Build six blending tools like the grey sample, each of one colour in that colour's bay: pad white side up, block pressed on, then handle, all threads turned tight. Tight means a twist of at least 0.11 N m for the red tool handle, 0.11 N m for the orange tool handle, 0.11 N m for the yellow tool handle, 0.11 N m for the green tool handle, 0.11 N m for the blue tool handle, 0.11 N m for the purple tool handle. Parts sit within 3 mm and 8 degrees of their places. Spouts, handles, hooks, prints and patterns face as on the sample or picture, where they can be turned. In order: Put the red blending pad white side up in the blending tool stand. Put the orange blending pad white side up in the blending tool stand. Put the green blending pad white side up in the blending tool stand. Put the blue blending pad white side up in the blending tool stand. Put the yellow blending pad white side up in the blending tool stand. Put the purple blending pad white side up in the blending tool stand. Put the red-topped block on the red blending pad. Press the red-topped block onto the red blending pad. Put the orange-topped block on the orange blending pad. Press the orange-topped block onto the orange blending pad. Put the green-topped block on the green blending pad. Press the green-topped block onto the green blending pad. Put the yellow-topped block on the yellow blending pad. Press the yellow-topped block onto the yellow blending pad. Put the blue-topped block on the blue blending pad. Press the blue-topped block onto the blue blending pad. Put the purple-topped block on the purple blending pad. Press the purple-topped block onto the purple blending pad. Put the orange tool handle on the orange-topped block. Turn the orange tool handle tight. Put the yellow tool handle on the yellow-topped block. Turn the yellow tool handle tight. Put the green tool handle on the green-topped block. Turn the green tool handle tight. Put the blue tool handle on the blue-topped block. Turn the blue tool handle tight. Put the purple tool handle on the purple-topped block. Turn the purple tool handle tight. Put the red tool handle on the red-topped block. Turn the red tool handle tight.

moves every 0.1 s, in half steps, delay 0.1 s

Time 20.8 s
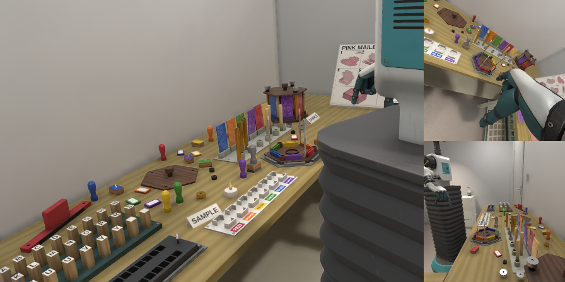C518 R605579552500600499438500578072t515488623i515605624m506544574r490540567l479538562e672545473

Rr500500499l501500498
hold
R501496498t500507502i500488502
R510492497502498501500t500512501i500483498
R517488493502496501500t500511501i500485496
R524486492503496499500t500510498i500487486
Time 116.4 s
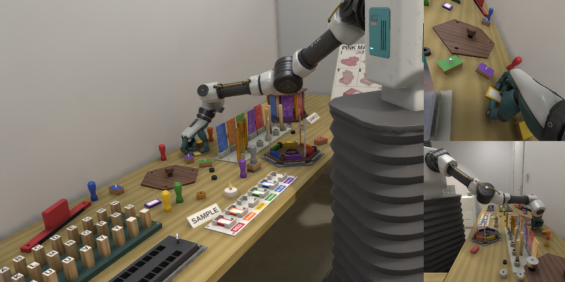C518 R471634626505599487407500464014t517525606i517565608m506543574r490540566l479539560e556563603

Rt500502500i500498499m500500498r500500498l500500498
Ri500500499m500500497r500500497l501500497
Rt500504500i500498500m500500497r500500497
Rm500500497r500500497l501501497
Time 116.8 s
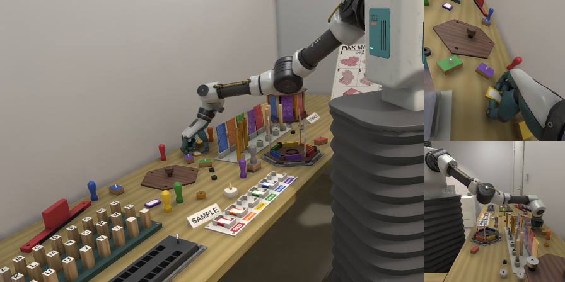C518 R471634626505599487407500464013t517526606i518565607m506543572r490540563l479539557e556563603

Ri500496499m500500497r500500497
Rm500500497l500500498
R503488497m500500497r500501498l500501498
R503474497i501496499
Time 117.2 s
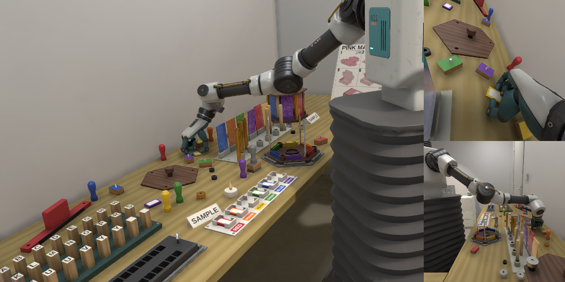C518 R471634626505599487407500464011t517527606i518564608m506544568r490540560l479540554e556563603

R503454497
R503438497
R503434497
R503440499
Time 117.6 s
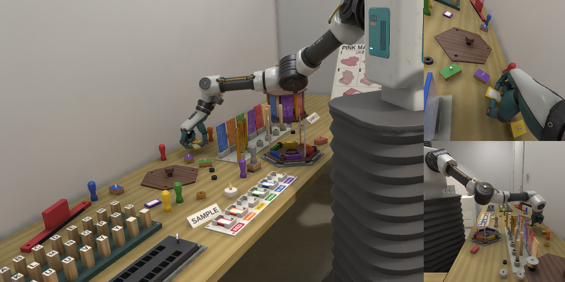C518 R471623626504599487407500464011t517527606i518564608m506543567r490541560l479541554e562562609

R503460497
R503482497
hold
hold
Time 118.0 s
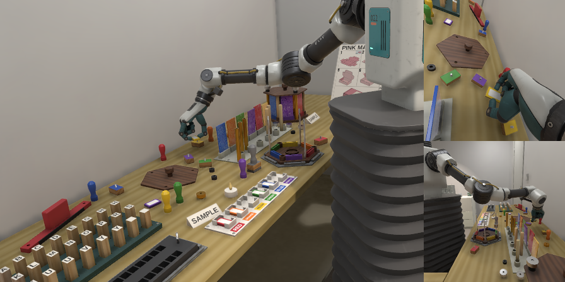C518 R471619626505599487407500464011t517527606i518564608m506543567r490541560l479541554e564560611

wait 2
B502504500
B508516500
B515530499
B521542499
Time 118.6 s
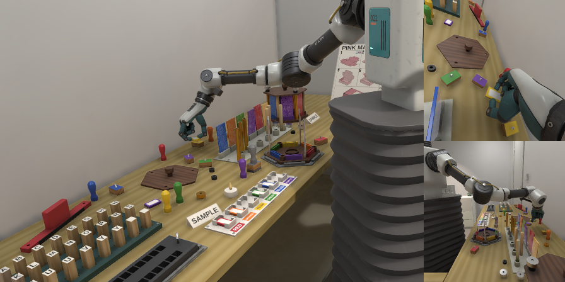C518 R471619623504599486407499464011t517527606i518564608m506543567r490541560l479541554e563560605

B523547499
B522545499
Rt501502499i500497499m500501499r499501499 B518536499
B511522499
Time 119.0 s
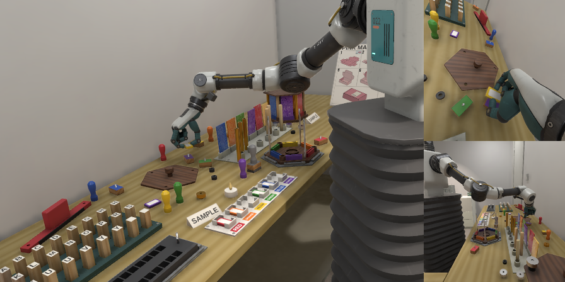C518 R465618600505599488407500464011t517527606i518564608m506544567r490541560l479541554e557560585

hold
hold
hold
hold
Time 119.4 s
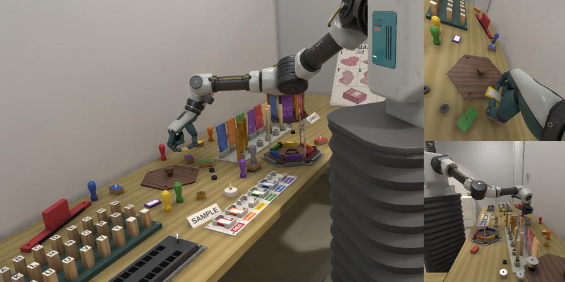C518 R464619599504599487406499465011t518528606i518564608m506544566r490542559l479541554e556560583

R498492487
hold
hold
hold
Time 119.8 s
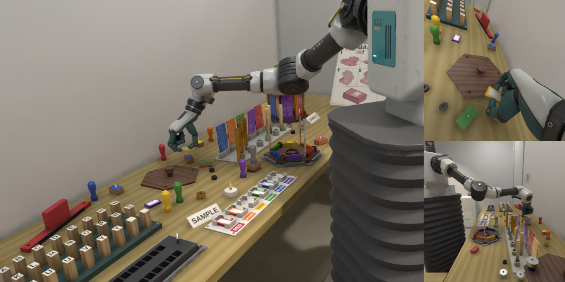C518 R464619598504599487407500464011t518528606i518564608m506544566r490542559l479541554e556560583

hold
hold
R517496470500494500500
R534494440500488500500
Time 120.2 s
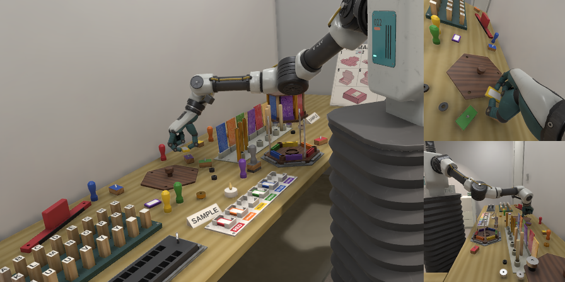C518 R464619598504599487407499464011t518528606i518564608m506544566r490542559l479541554e558560584

R549494416500482500500
R558494404500480500500
R560496396500480500500
R560494396500478500500
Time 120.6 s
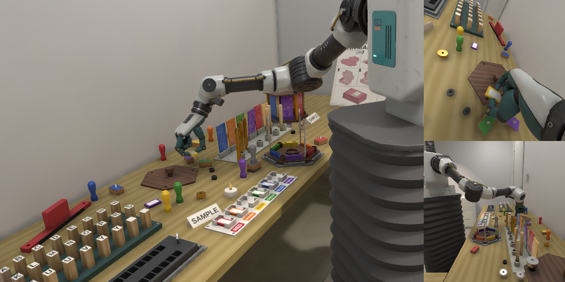C518 R474619580506599488412500452011t518528606i518564608m506544566r490542559l479541554e572559590

R558494396498478499500t499501499
R558496396498478499500
R557498399498478499500
R558496396498478499500
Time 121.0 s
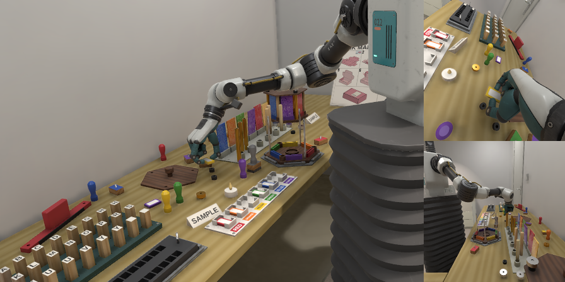C518 R486618559508599489421500439011t518528606i518564608m506544566r490542559l479541554e580560592

R558496396501478498500
R556496397501478498500
R556496397500478500500
R556500397500478500500
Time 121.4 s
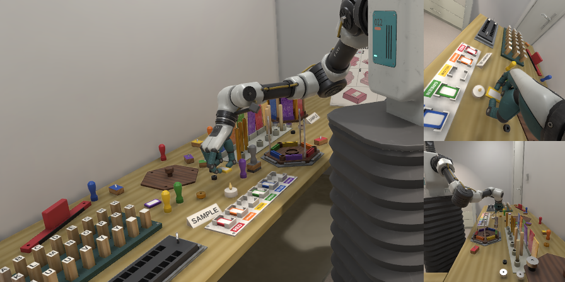C518 R499618537510599491431500427011t518528606i518564608m506544566r490542559l479541554e586572583

R555512401498480499500
R549524411498482499500
R532536441500488500500
R513540475
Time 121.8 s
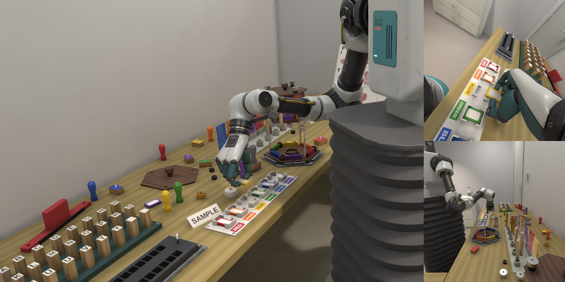C518 R509622518511599492442499419011t518528606i518564608m506544566r490542559l479541554e592588561

R502530494
R500514500
hold
hold
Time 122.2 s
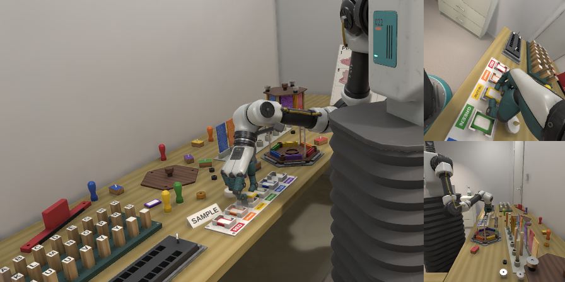C518 R510627517511599492443500418011t518528606i518564608m506544566r490542559l479541554e594589558

R499498497
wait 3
R501498498
hold
R499500497
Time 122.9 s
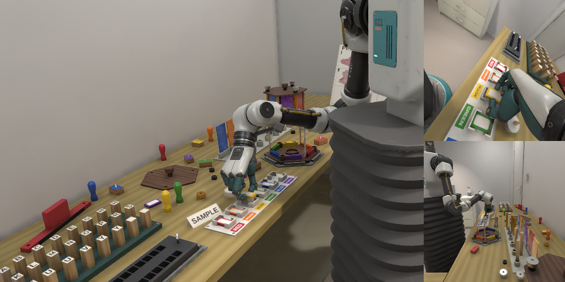C518 R510627517511599492443500418011t518528606i518564608m506544566r490542559l479541554e594589558

hold
hold
hold
R499500496
R501504496
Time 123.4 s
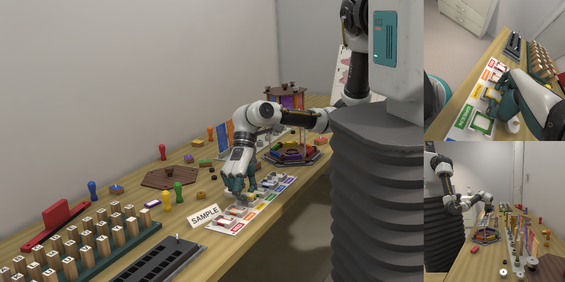C518 R510628517511599492443500418011t518528606i518564608m506544566r490542559l479541554e593590557

R501508496
R501512498
R501510498500502500500
R501508498500506500500
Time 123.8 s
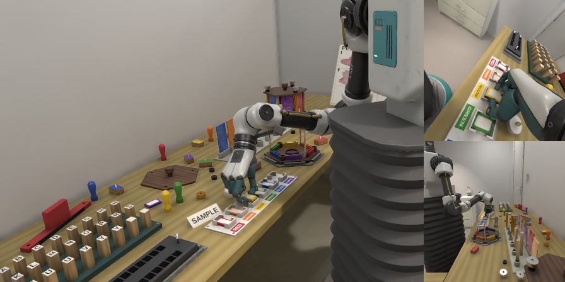C518 R510629517511599492443500418011t518528606i518564608m506544566r490542559l479541554e594590556

R499508497
R499508497
R499506497
R501506498
